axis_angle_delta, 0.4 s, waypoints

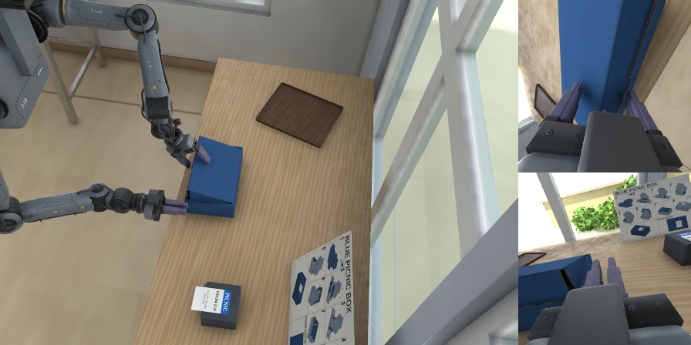R 558 -196 906, 100 -3 -2, -3 -100 -2, 13. L 572 11 898, 51 -1 -86, -86 1 -51, 76. Base. Camera 821 -1009 2324, -1 57 -82, 100 8 4

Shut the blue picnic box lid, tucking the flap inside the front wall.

right position: 0.0 0.0 0.1
left position: -0.9 0.0 -1.4; rotation: -0.02 1.00 0.01 8.7; gripper: 7.6
base: 0.0 0.0 0.0
